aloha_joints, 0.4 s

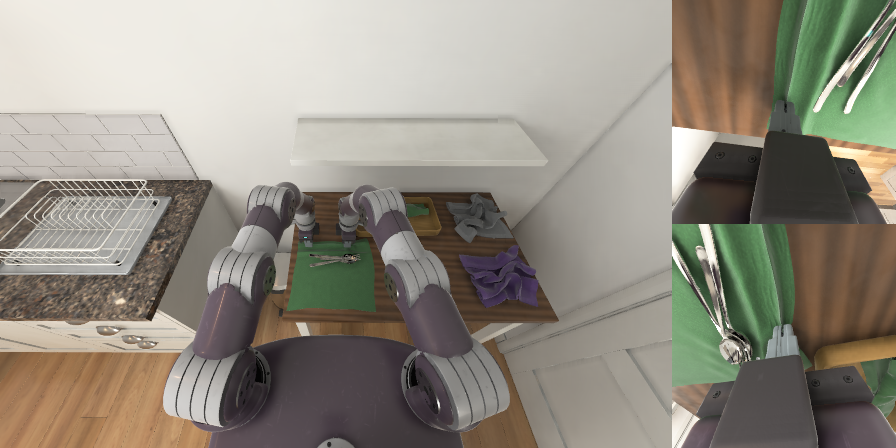R joints -16 79 -7 69 0 37 -74, 556 -44 18, 1 0 -100, 100 1 1, 2. L joints -9 73 4 67 0 37 -81, 557 108 18, -1 0 -100, -100 1 1, 2. Torso joints 807. Base. Head 0 52. Camera 21 1 836, 61 0 -79, 0 -100 0
[-0.163, 1.267, 0.074, 1.166, -0.006, 0.642, -1.411, 0.02, -0.285, 1.381, -0.114, 1.211, -0.004, 0.654, -1.293, 0.02, 0.807, 0.000, 0.000, 0.000, 0.001, 0.908]

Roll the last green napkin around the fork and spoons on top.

[-0.174, 1.183, 0.095, 1.249, -0.020, 0.624, -1.380, 0.00, -0.290, 1.304, -0.101, 1.289, -0.003, 0.640, -1.288, 0.00, 0.807, 0.000, 0.000, 0.000, 0.001, 0.908]
